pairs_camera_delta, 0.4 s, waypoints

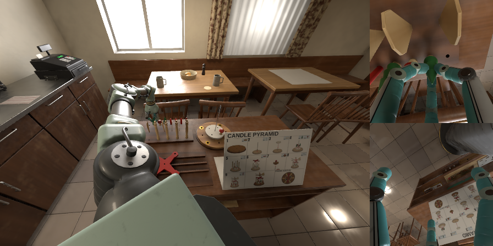R 429 239 151, 0 75 66, -56 -55 62, 142, tips 0 -82 147, 71 41 147, -71 41 147. L -233 -24 924, -5 71 70, -91 25 -33, 11, tips 0 14 146, 12 -7 146, -12 -6 146. Base. Head 56 41. Camera 671, 0 -75 -66

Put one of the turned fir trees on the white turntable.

R: rotation rx=+0.0 ry=-0.1 rz=+0.1 | L: position x=+1 y=-12 z=-10 rotation rx=+0.0 ry=-0.1 rz=+0.0 grip=-11 thumb thumb_x=+0 thumb_y=-9 thumb_z=-5 index index_x=-11 index_y=+7 index_z=-6 middle middle_x=+13 middle_y=+7 middle_z=-7 | base forward=+0 left=+0 turn_left=+0.0 | head pan=-0.1 tilt=+0.0
